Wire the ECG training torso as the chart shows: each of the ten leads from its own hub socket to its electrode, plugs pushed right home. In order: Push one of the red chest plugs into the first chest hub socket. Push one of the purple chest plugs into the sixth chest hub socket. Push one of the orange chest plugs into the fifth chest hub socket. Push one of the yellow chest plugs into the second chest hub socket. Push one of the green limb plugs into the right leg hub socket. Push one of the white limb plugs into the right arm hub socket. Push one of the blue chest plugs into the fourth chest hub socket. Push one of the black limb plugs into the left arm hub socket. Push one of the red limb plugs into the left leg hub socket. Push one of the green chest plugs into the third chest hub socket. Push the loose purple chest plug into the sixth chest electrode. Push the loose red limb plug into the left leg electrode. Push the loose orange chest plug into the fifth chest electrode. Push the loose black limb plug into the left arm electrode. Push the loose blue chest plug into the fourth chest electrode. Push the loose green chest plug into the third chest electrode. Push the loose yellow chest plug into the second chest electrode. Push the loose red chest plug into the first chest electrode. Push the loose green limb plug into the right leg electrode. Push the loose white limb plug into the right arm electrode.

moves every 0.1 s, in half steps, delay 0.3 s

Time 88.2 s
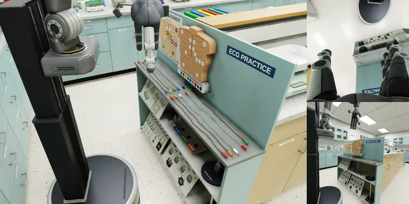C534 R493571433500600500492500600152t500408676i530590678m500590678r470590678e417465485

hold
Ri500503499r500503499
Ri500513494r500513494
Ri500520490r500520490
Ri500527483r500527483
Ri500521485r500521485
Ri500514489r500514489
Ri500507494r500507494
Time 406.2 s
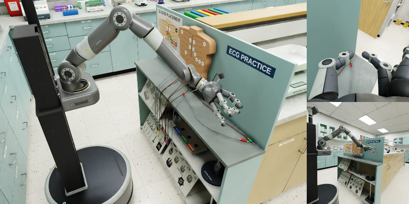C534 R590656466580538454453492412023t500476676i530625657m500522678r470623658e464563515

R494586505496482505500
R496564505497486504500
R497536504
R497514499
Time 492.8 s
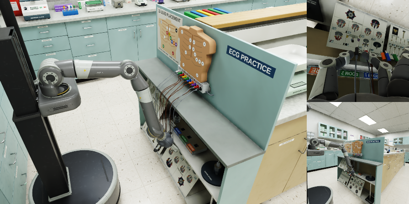C534 R524783534541585532437502578022t500476676i530625657m500521678r470623658e460634534

hold
hold
hold
hold
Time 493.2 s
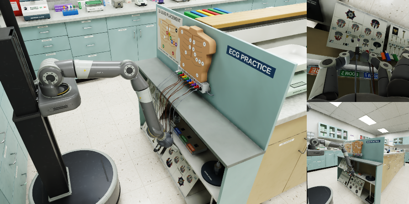C534 R524783534541585532437502578022t500476676i530625657m500521678r470623658e460634534

hold
hold
hold
hold
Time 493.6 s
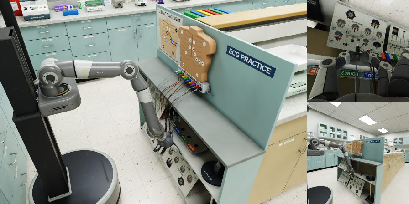C534 R524783534541585532437502578022t500476676i530625657m500521678r470623658e460634534

hold
hold
hold
hold
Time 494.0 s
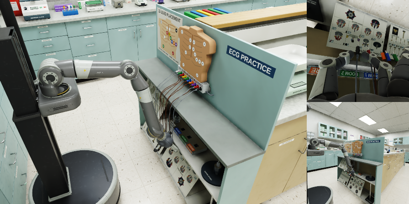C534 R524783534541585532437502578022t500476676i530625657m500521678r470623658e460634534

hold
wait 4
R485498488e498494505
R468494474
R459488470500502500500
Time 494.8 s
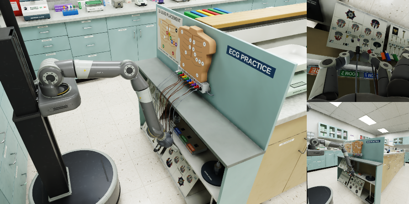C534 R524783534541585532437502578022t500476676i530625657m500521678r470623658e460634534

R456478469503506501500
R457452478507512501500
R458430488512520501500
R463412499514526501500
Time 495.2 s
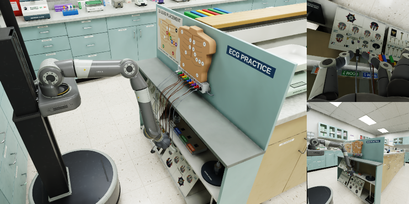C534 R517781528542585531438501579022t500476676i530625657m500521678r470623658e460629534

R468402508517530502500
R472398510519530501500
R470400511520530503500
R473404509520530503500
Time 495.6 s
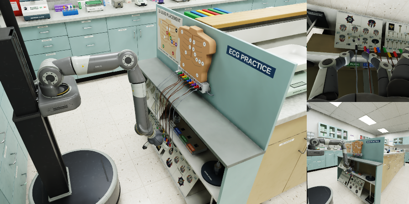C534 R508764526547583531453494588022t500476676i530625657m500521678r470623658e460610531

R478410509520530503500
R485422506521530505500
R493434504521528505500
R497444504522528504500
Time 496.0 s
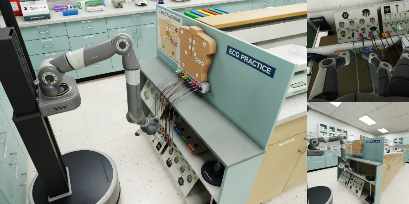C534 R502742528553579531475480595022t500476676i530625657m500521678r470623658e455589527

R498448505522530504500e479456477
R499450503522528504500
R499450503522528504500
R499452503522528504500
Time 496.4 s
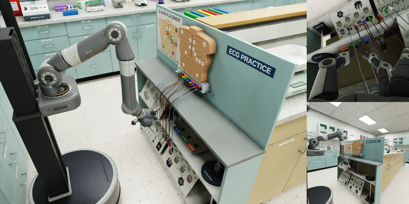C534 R500728529557576531498464593022t500476676i530625657m500521678r470623658e449576521

R497452504520528503500
R497452504520528503500
R499450503522528504500
R499452503522528504500
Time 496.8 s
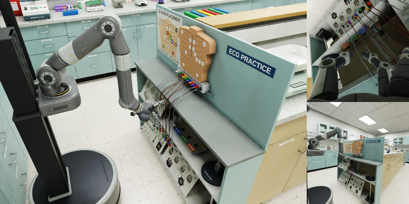C534 R500716530562573530519449584022t500476676i530625657m500521678r470623658e444567516

R499452503522530504500
R499450503522530504500
R500448504520528503500
R505448506520528503500
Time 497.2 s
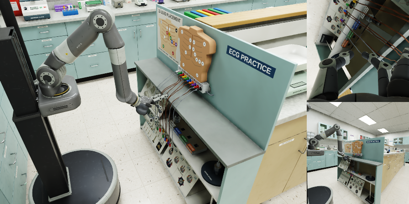C534 R500705530566570527539438568022t500476676i530625657m500521678r470623658e437558512

R512446510522528504500
R533442516522526502500
R555440523521526500500
R568444530519522501500
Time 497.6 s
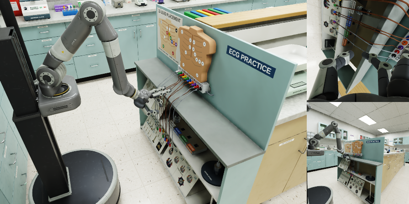C534 R501694531570568523554429546022t500476676i530625657m500521678r470623658e427550511

R573448532516518501500
R560458525513514500500
R541472517509510500500
R520484508
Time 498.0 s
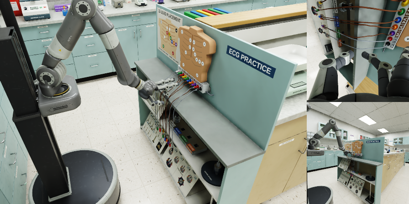C534 R513681537573566520561425524022t500476676i530625657m500521678r470623658e422546513

R506494503
hold
hold
hold
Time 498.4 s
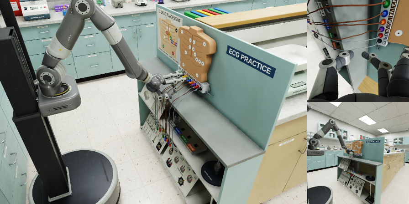C534 R521676540574565519563424516022t500476676i530625657m500521678r470623658e421545514

R515504512501500497500
R532508526501498497500
R547512538500496496500
R552512543502496495500
R538522534
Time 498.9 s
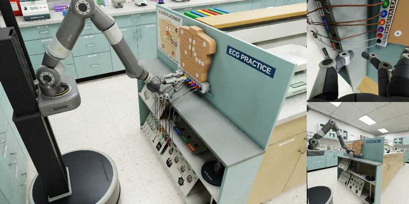C534 R523676542575564519562423516022t500476676i530625657m500521678r470623658e424547515

R521530518501500497500
R508534507
R501536502
R494534501
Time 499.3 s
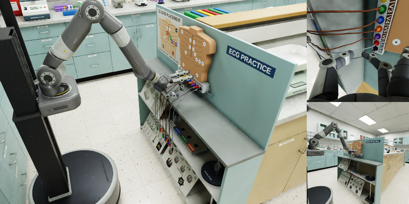C534 R532680550575562521560422517022t500476676i530625657m500521678r470623658e432554519

R486530503
R480520504
R475514504
R474508502
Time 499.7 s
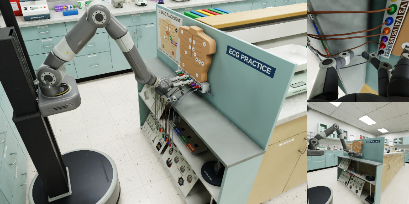C534 R532688550576561521559421516022t500476676i530625657m500521678r470623658e436559520

R476502501
R485484501
R495470498t500499501
R501458502
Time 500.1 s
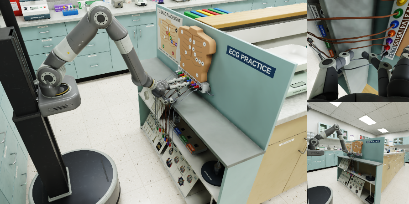C534 R527691551576561521559421516022t500477675i530625657m500521678r470623658e436558521

R506456511501500497500
R513452529503500492500
R521450543502500490500
R531454554501500493500
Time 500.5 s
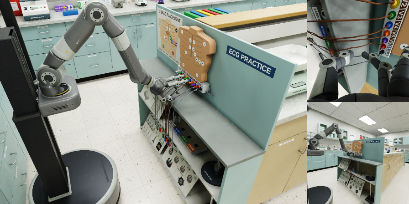C534 R526683552576561521559421516023t500476676i530625657m500521678r470623658e430553521

R535464554
R530482543501500497500
R522500529
R511520517
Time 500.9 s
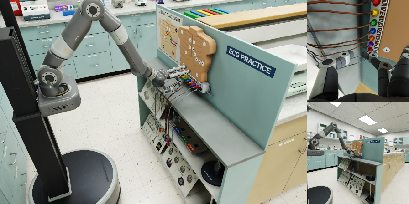C534 R531673562580556522554417515023t500476676i530625657m500521678r470623658e427551527

R503532505
R496534500
R490534498
R481530499
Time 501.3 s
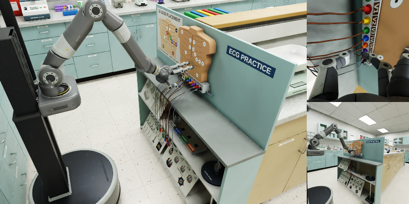C534 R535675567580556522554417515023t500476676i530625657m500521678r470623658e430555530

R473526496
R470522495
R472522494
R473522496499500503500t500501499
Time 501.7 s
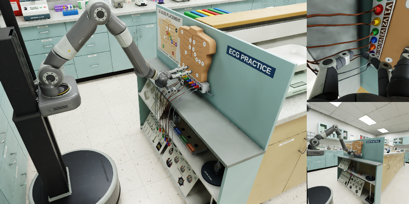C534 R532682567580555522553417515022t500476676i530625657m500521678r470623658e433558531

R475520495498500505500
R475516495498500505500
R477514494498500505500
R477514494499500507500t500499500
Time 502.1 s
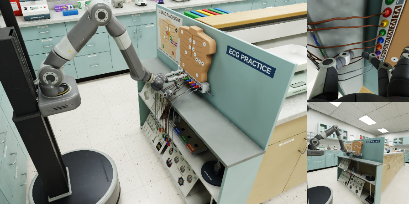C534 R526687566579557522554418515022t500476676i530625657m500521678r470623658e433558531

R479510495499500507500
R488492495
R496470497
R499458503
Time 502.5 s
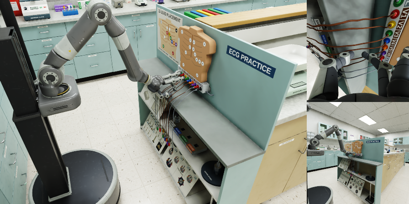C534 R520690564576561522559421516021t500477675i530625657m500521678r470623658e433557531

R500456513498500501500
R505458536
R508460559
R509472572
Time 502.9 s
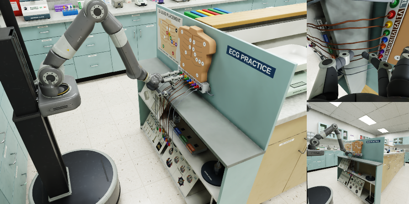C534 R520683565576561522559421516022t500476675i530625657m500521678r470623658e427552531

R510484574
R508500566
R507512548
R504526525
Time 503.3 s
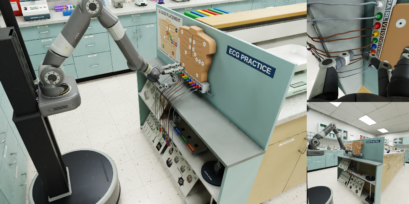C534 R521676578576561521559421517022t500476675i530625657m500521678r470623658e421551539

R502534508
R499538503
R498536501e529524499
R487530498e520516496
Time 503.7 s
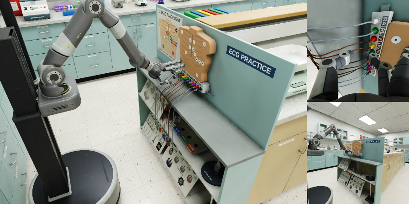C534 R523680587576562521559421517022t500476675i530625657m500521678r470623658e424555545

R478522496e508506498
R470516495e501502502
R469514496
R471510497
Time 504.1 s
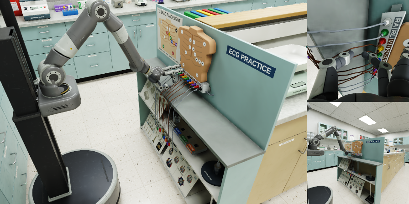C534 R521687587576561521559421517022t500476675i530625657m500521678r470623658e428559546

R473508496
R475506495
R476502497t500500501
R482488496
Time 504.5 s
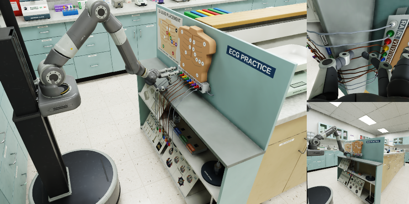C534 R514690586576561521559421517022t500476675i530625657m500521678r470623658e427558546

R490472494
R493462490
R489460483
R481460472
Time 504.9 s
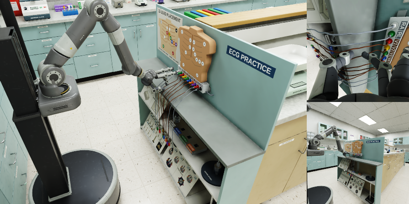C534 R510689585576561521559421517022t500476676i530625657m500521678r470623658e424555545

R471464459
R472470460
R480478470
R490488485
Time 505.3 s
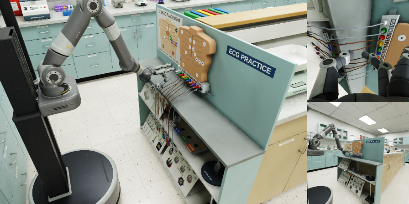C534 R506680580576561521559421517022t500476676i530625657m500521678r470623658e417548539

hold
hold
R500502500
hold
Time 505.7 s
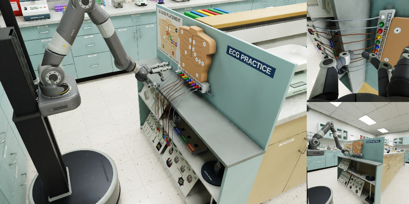C534 R502676575576561521559421517022t500476676i530625657m500521678r470623658e414544536

hold
hold
hold
hold
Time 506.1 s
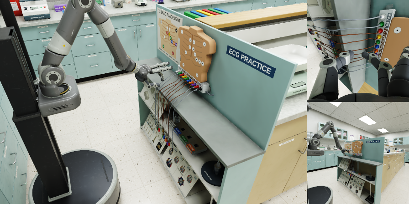C534 R502676575576561521559421517022t500476676i530625657m500521678r470623658e414545536

hold
hold
hold
hold
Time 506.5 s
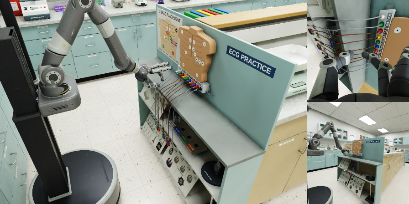C534 R502676575576561521559421517022t500476676i530625657m500521678r470623658e414545536

hold
hold
hold
R520500496
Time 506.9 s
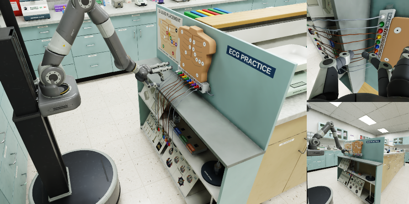C534 R502676575576561521559421517022t500476676i530625657m500521678r470623658e414545536

R544500493
R566502488
R575502488500498500500
R561510488
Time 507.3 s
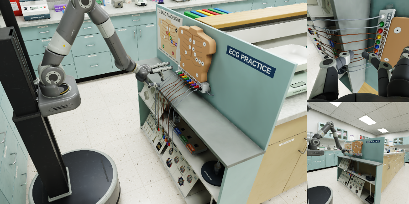C534 R506676574576561521559421517022t500476676i530625657m500521678r470623658e416546536

R543518491
R523528497
R511536499
R504538500
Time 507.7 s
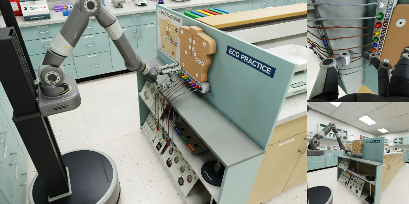C534 R521678571576562521559421517022t500476676i530625657m500521678r470623658e423550534

R500536500502500499500
R490532498
R482524496
R477514499
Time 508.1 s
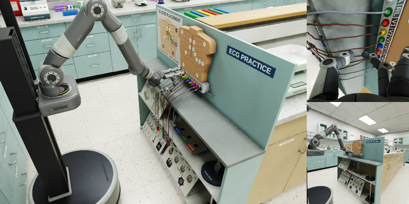C534 R522686571576562522559421517022t500476676i530625657m500521678r470623658e430556535

R477506499t500499499
R482488496
R487468493
R478460489
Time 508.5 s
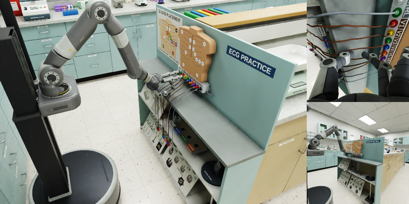C534 R518690571576561522559421517022t500477676i530625657m500521678r470623658e431557536

R465462485498498501500
R445470477496494500500
R433480472490490498500
R445498477483482498500
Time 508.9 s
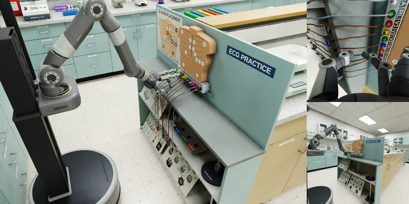C534 R514684569576561522559421517022t500476675i530625657m500521678r470623658e424550533

R466516486478474496500
R477526490476472497500
R477526492476472497500
R477522492476472497500
